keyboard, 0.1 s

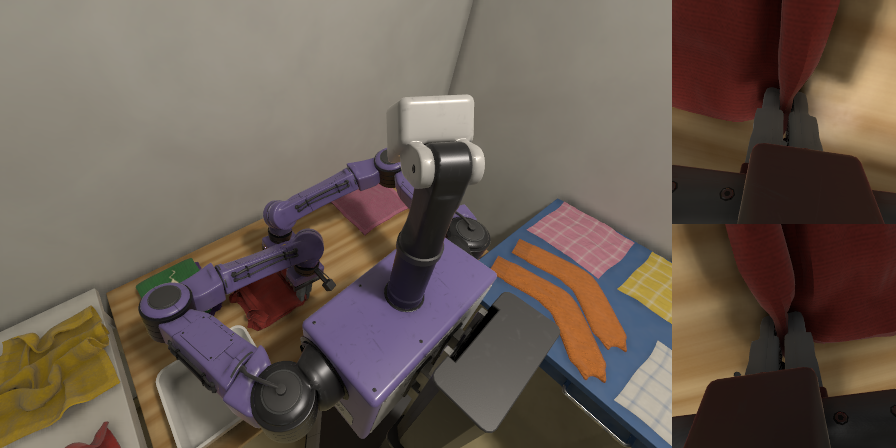R -172 841 606, -12 99 -9, -79 -15 -60, 8. L -89 841 497, -12 99 -8, 79 15 59, 8. Base. Camera 865, 1 73 68, 100 -1 0

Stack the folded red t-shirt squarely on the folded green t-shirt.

R> a1 r7 s1 x2 L> a2 r7 s1 l1 x3
